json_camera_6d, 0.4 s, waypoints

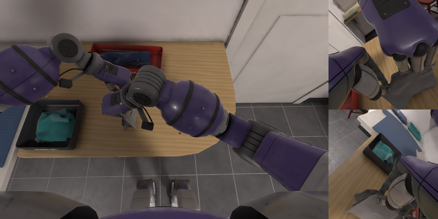R -140 17 533, 0 26 96, -100 0 0, 0, tips 13 38 124, 17 53 124, 6 45 63, -10 43 56. L -141 -53 564, 0 44 90, -100 0 0, 0, tips 16 -39 123, 16 -54 124, 7 -45 63, -11 -43 56. Base. Head 0 66. Camera 639, 0 -41 -91
{"right": {"position": [-0.140, 0.017, 0.533], "rotation": [0.003, 0.964, -0.264, -1.000, 0.003, -0.003], "gripper": 0.000, "thumb": [0.013, 0.038, 0.124], "index": [0.017, 0.053, 0.124], "middle": [0.006, 0.045, 0.063], "ring": [-0.010, 0.043, 0.056]}, "left": {"position": [-0.141, -0.053, 0.564], "rotation": [0.006, 0.899, -0.438, -1.000, 0.005, -0.005], "gripper": 0.000, "thumb": [0.016, -0.039, 0.123], "index": [0.016, -0.054, 0.124], "middle": [0.007, -0.045, 0.063], "ring": [-0.011, -0.043, 0.056]}, "base": [0.000, 0.000, 0.000], "head": [-0.001, 1.153]}

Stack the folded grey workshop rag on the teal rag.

{"right": {"position": [-0.140, 0.017, 0.533], "rotation": [0.003, 0.964, -0.265, -1.000, 0.003, -0.003], "gripper": 0.000, "thumb": [0.016, 0.053, 0.118], "index": [0.019, 0.040, 0.119], "middle": [0.006, 0.045, 0.063], "ring": [-0.010, 0.042, 0.057]}, "left": {"position": [-0.141, -0.053, 0.564], "rotation": [0.006, 0.899, -0.438, -1.000, 0.005, -0.005], "gripper": 0.000, "thumb": [0.017, -0.053, 0.118], "index": [0.018, -0.040, 0.118], "middle": [0.007, -0.044, 0.063], "ring": [-0.011, -0.043, 0.056]}, "base": [-0.004, 0.017, 0.000], "head": [-0.001, 1.150]}
